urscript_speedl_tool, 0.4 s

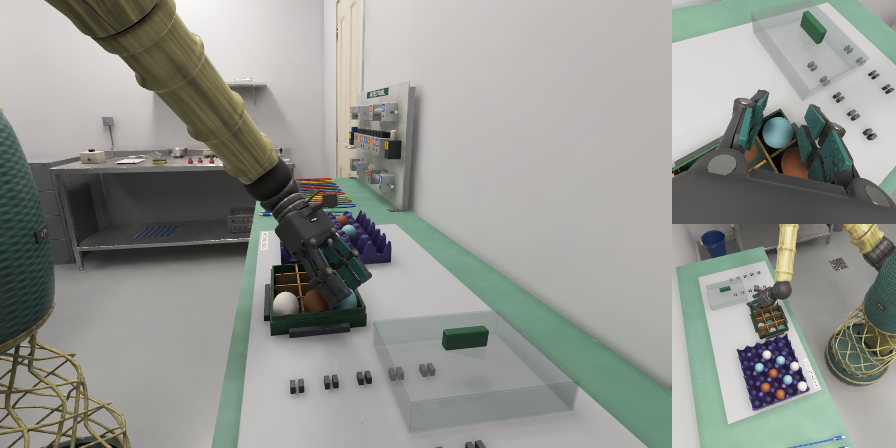R 18 271 531, 60 71 -37, -58 7 -81, 50. Base. Camera 355, 0 30 95, 100 0 0

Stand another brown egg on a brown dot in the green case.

speedl(in_tool([0.020, -0.095, -0.126, 0.16, -0.01, -0.19]), a=5)
rq_move(141)
set_base([0.000, 0.000, 0.000])
